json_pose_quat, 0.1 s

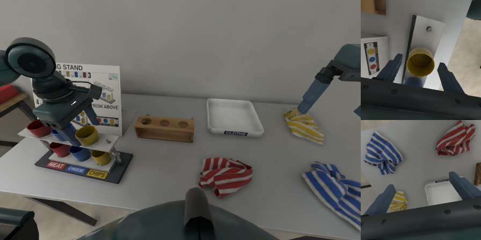R 375 -300 295, 0 0 -100, 0 100 0, 110. L 353 313 179, 0 0 -100, -100 9 0, 73. Base. Head 6 43. Camera 112 8 477, 73 7 -68, 10 -100 0
{"right": {"position": [0.375, -0.300, 0.295], "rotation": [0.000, 0.000, 1.000, 0.000], "gripper": 0.110}, "left": {"position": [0.353, 0.313, 0.179], "rotation": [0.002, -0.675, 0.738, -0.002], "gripper": 0.073}, "base": [0.000, 0.000, 0.000], "head": [0.098, 0.750]}

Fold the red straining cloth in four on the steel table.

{"left": {"position": [0.354, 0.311, 0.207], "rotation": [0.002, -0.672, 0.740, -0.002]}}
